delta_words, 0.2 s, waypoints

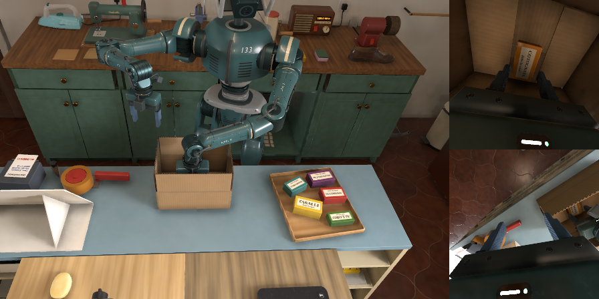R -236 816 980, 0 100 0, 96 0 -29, 80. L -59 994 824, 0 100 0, 100 0 7, 55. Base. Camera 1056, 4 69 72, 100 -6 0

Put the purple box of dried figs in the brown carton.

R right 0 L right 1 up 101 away 1 tipaway 0 B500501500
